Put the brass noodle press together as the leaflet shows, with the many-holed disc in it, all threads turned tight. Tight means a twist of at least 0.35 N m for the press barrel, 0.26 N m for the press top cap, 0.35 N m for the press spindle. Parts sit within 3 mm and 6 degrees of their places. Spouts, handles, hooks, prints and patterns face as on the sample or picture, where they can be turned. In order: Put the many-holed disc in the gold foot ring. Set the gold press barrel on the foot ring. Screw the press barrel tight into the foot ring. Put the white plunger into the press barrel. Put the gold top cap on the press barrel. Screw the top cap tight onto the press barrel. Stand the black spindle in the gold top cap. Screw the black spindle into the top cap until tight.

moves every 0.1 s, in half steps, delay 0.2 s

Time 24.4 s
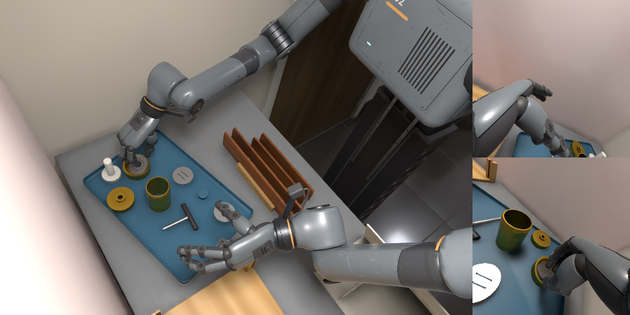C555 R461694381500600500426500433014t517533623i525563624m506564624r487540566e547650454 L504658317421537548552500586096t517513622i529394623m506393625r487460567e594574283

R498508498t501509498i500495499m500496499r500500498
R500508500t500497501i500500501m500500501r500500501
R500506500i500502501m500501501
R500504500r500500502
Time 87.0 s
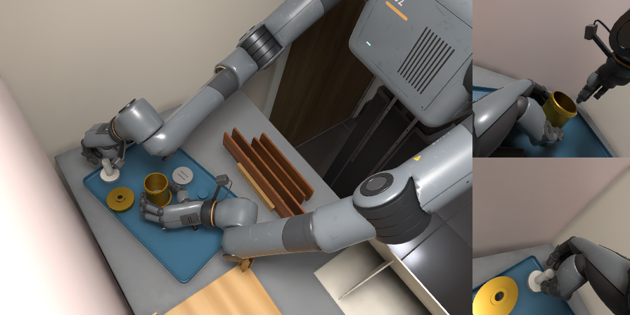C555 R441689372500600500406500533033t517522623i526571625m506571624r487540567e531637426 L475695355442538572578500563048t516486624i526421624m506421624r487460562e574615312

Rt500504500i499494500m500495500 Li498522496
R502498500500498498500t500504500i499494500m500495500 Lr500499497
Rt500504500i499494500m500495500
Rt500503500i499494499m500495500
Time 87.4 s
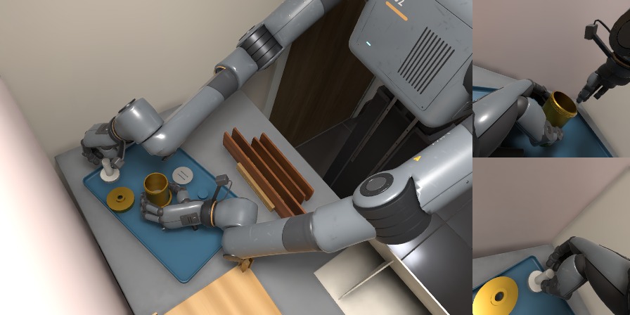C555 R441689372500600500406500533026t517525623i525567625m506568625r487540567e531637426 L475695355442538572578500563048t516486623i526422624m506421624r487460559e574615312

R500500500t500503500i499494499m500495500 Lr500499499
R500500500500498500500t500503500i499494500m500495500
Rt500504500m500495500
Rt500499500i500501500m500495500
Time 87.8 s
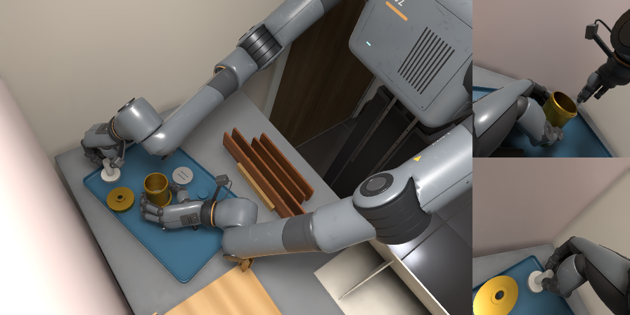C555 R442689372501600500405501532016t517528623i525560624m506562625r487540567e531637426 L475695355442538572578500563048t516486623i526422625m506421624r487458557e574615312

Rm500497500
Rt500506499i500495499m500499499
Rt501510498i499493499m500498498r500500497
Rt500508499i500495499m500499499
